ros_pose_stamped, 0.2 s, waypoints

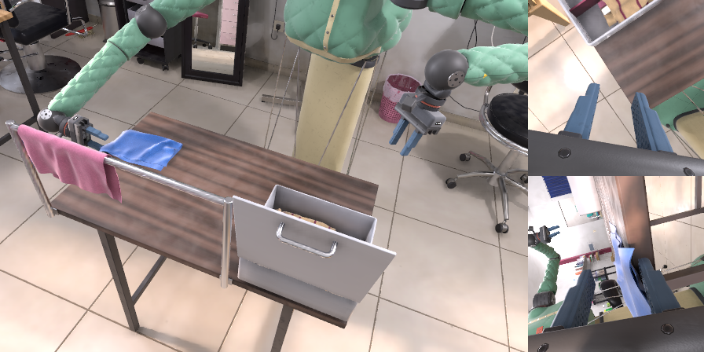R 797 -390 780, -28 95 -13, 4 -13 -99, 48. L 487 457 1071, 17 -9 -98, -49 -87 0, 36. Camera 1330 587 1653, -62 -38 -69, -60 80 10
right_pose: {position: {x: 0.7968, y: -0.3904, z: 0.7803}, orientation: {x: -0.745, y: -0.109, z: 0.092, w: 0.652}}
right_gripper: {position: 0.0476}
left_pose: {position: {x: 0.4869, y: 0.4570, z: 1.0709}, orientation: {x: 0.963, y: -0.251, z: 0.094, w: 0.024}}
left_gripper: {position: 0.0356}

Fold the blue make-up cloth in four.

right_pose: {position: {x: 0.7978, y: -0.3943, z: 0.7818}, orientation: {x: -0.743, y: -0.108, z: 0.093, w: 0.654}}
left_pose: {position: {x: 0.4870, y: 0.4571, z: 1.0709}, orientation: {x: 0.963, y: -0.251, z: 0.094, w: 0.024}}
